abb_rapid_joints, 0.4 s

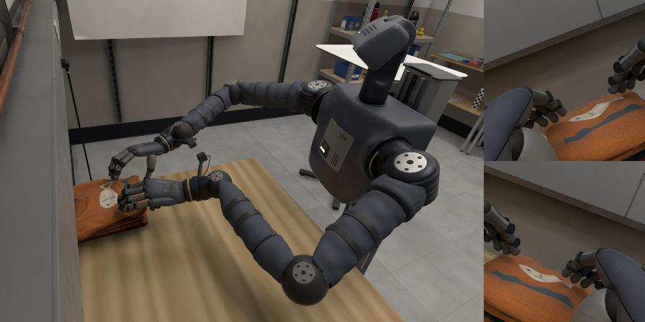R joints 74 46 -87 92 8 -15 91, 689 -107 74, 45 50 -74, 77 20 60, 77, tips 15 1 124, 21 93 125, 4 93 125, -13 93 122, -28 94 107. L joints 62 22 -76 98 -8 -67 95, 666 -7 73, 62 -26 -74, -79 -15 -60, 77, tips 15 -1 124, 21 -93 125, 4 -93 125, -13 -93 121, -28 -94 107. Torso joints 550. Base. Camera 619 632 637, -28 -78 -55, -96 27 11
T_ROB_R: MoveAbsJ [73.6,45.9,-87.3,92.2,7.7,-15.0,90.8], vmax, fine, tool0;
T_ROB_R: g_MoveTo 77.1;
T_ROB_R: Set_thumb [15.3,0.6,124.0];
T_ROB_R: Set_index [21.2,92.7,124.8];
T_ROB_R: Set_middle [4.2,92.8,125.0];
T_ROB_R: Set_ring [-12.6,93.4,121.7];
T_ROB_R: Set_little [-27.7,94.5,107.2];
T_ROB_L: MoveAbsJ [61.9,21.8,-75.8,98.0,-8.1,-67.3,94.9], vmax, fine, tool0;
T_ROB_L: g_MoveTo 77.3;
T_ROB_L: Set_thumb [15.0,-0.5,124.1];
T_ROB_L: Set_index [20.8,-92.9,124.9];
T_ROB_L: Set_middle [4.2,-92.8,125.5];
T_ROB_L: Set_ring [-12.7,-93.4,121.3];
T_ROB_L: Set_little [-27.9,-94.4,107.1];
Set_torso [550.1];
Set_base [0.0,0.0,0.0];

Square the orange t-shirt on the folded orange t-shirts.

T_ROB_R: MoveAbsJ [79.5,46.2,-93.9,93.0,14.3,-15.9,89.7], vmax, fine, tool0;
T_ROB_R: Set_thumb [15.4,1.1,124.0];
T_ROB_R: Set_index [21.2,92.3,124.9];
T_ROB_R: Set_middle [4.3,92.9,125.0];
T_ROB_R: Set_ring [-12.2,92.9,122.1];
T_ROB_R: Set_little [-26.7,94.5,107.2];
T_ROB_L: MoveAbsJ [62.5,21.8,-74.7,98.9,-3.4,-68.7,93.1], vmax, fine, tool0;
T_ROB_L: g_MoveTo 77.6;
T_ROB_L: Set_thumb [15.1,-0.8,124.2];
T_ROB_L: Set_index [20.6,-93.7,124.9];
T_ROB_L: Set_middle [4.2,-92.8,125.4];
T_ROB_L: Set_ring [-12.7,-93.5,121.3];
T_ROB_L: Set_little [-28.4,-94.8,107.7];
Set_base [-0.1,0.0,0.0];
